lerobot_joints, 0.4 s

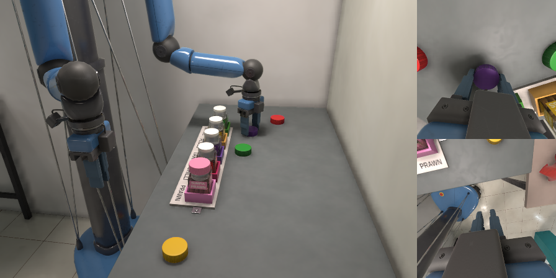R joints 28 -14 121 0 -107 -49, 309 -338 142, 0 0 -100, 36 -93 0, 17. L joints 13 -4 89 0 -85 -28, 401 292 19, 1 0 -100, -26 -97 0, 54. Torso joints 804. Base. Camera 830 -733 541, -46 77 -45, 86 50 -2
{"right_j1.pos": 28.3, "right_j2.pos": -14.4, "right_j3.pos": 121.4, "right_j4.pos": 0.3, "right_j5.pos": -107.0, "right_j6.pos": -49.1, "right_grip.pos": 18, "left_j1.pos": 13.5, "left_j2.pos": -3.6, "left_j3.pos": 89.1, "left_j4.pos": 0.2, "left_j5.pos": -85.2, "left_j6.pos": -28.4, "left_grip.pos": 57, "t1.pos": 804.4, "forward.pos": 0.0, "left.pos": 0.0, "turn_left.pos": 0.0}

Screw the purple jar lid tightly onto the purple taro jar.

{"right_j1.pos": 28.4, "right_j2.pos": -14.4, "right_j3.pos": 121.4, "right_j4.pos": 0.3, "right_j5.pos": -107.0, "right_j6.pos": -49.1, "right_grip.pos": 18, "left_j1.pos": 13.0, "left_j2.pos": -4.4, "left_j3.pos": 94.2, "left_j4.pos": 0.1, "left_j5.pos": -89.3, "left_j6.pos": -23.4, "left_grip.pos": 42, "t1.pos": 804.4, "forward.pos": -0.1, "left.pos": 0.1, "turn_left.pos": 0.0}
